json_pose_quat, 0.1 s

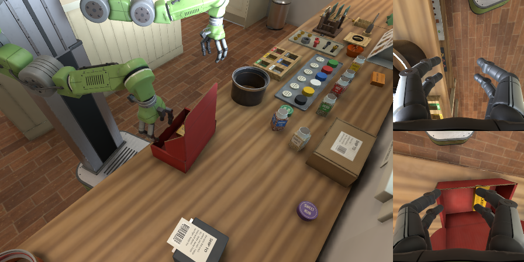R 458 -60 123, 3 15 -99, 6 99 15, 65, tips 18 -41 146, 18 40 146, -18 40 146, -18 -41 147. L 443 438 137, 1 -7 -100, -94 34 -3, 68, tips 18 42 146, 18 -41 147, -18 -42 147, -18 42 147. Base. Camera 813 -456 727, -29 57 -77, 89 46 0
{"right": {"position": [0.458, -0.060, 0.123], "rotation": [0.013, 0.031, 0.997, 0.074], "gripper": 0.065, "thumb": [0.018, -0.041, 0.146], "index": [0.018, 0.040, 0.146], "middle": [-0.018, 0.040, 0.146], "ring": [-0.018, -0.041, 0.147]}, "left": {"position": [0.443, 0.438, 0.137], "rotation": [0.016, 0.572, -0.819, 0.031], "gripper": 0.068, "thumb": [0.018, 0.042, 0.146], "index": [0.018, -0.041, 0.147], "middle": [-0.018, -0.042, 0.147], "ring": [-0.018, 0.042, 0.147]}, "base": [0.000, 0.000, 0.000]}

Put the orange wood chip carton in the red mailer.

{"right": {"position": [0.459, -0.060, 0.123], "rotation": [0.011, 0.031, 0.997, 0.072], "gripper": 0.066, "index": [0.018, 0.041, 0.146], "middle": [-0.018, 0.041, 0.146]}, "left": {"position": [0.434, 0.467, 0.141], "rotation": [0.008, 0.638, -0.769, 0.020], "index": [0.018, -0.042, 0.147], "middle": [-0.018, -0.041, 0.147]}}
